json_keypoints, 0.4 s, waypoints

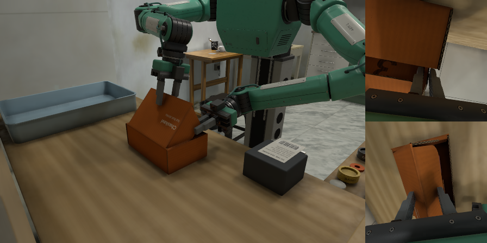R 653 98 163, 23 -2 -97, -97 5 -23, 44. L 640 217 105, 98 -5 -18, 4 100 -2, 12. Base. Camera 1097 690 423, -59 -69 -41, -75 66 -2
{"right": {"points": [625.6, 100.4, 279.4, 684.7, 96.9, 170.2, 622.1, 100.0, 155.2]}, "left": {"points": [522.6, 222.5, 126.5, 641.1, 233.0, 104.3, 639.7, 200.9, 104.9]}, "base": [0.0, 0.0, 0.000]}

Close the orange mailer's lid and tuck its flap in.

{"right": {"points": [610.2, 101.9, 268.6, 677.9, 97.8, 164.8, 618.4, 100.7, 144.8]}, "left": {"points": [488.1, 227.7, 132.7, 606.8, 237.3, 110.6, 605.1, 205.2, 111.2]}, "base": [0.4, 0.1, 0.000]}
